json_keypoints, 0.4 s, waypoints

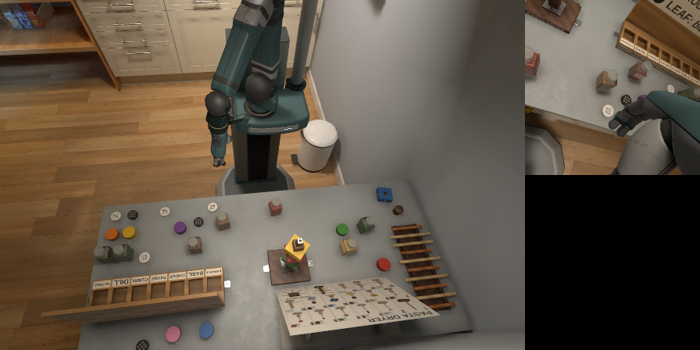R 280 -153 260, -43 16 -89, 80 -38 -46, 74, tips 15 2 124, 21 91 125, 4 91 125. Base. Camera 896 -115 1115, -50 9 -86, 11 99 3
{"arm": {"points": [332.1, -172.5, 366.3, 242.2, -135.3, 281.6, 317.9, -171.2, 238.1], "thumb": [15.2, 1.9, 124.5], "index": [21.4, 91.2, 125.4], "middle": [4.3, 91.4, 125.3]}, "base": [0.0, 0.0, 0.000]}

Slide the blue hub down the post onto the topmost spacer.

{"arm": {"points": [391.4, -36.6, 344.4, 292.4, -41.7, 262.1, 374.8, -40.8, 216.7], "thumb": [15.3, 2.7, 124.5], "index": [21.4, 91.1, 125.3], "middle": [4.3, 90.9, 125.3]}}
